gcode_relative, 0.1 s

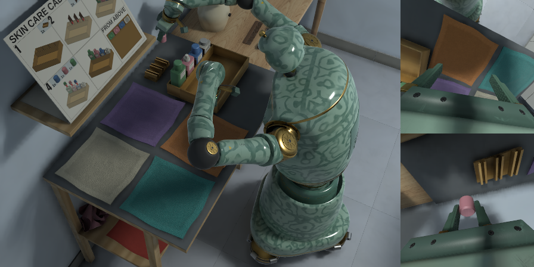R 745 -255 113, 34 -6 -94, 19 98 1, 33. L 406 162 187, 0 0 -100, 0 100 0, 110. Base. Camera 114 1193 1481, 18 -58 -79, -95 -31 1

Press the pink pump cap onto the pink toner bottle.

T1 G91 G1 X-4.0 Y7.5 Z14.8 A0.0 B0.0 C0.0 S23.2
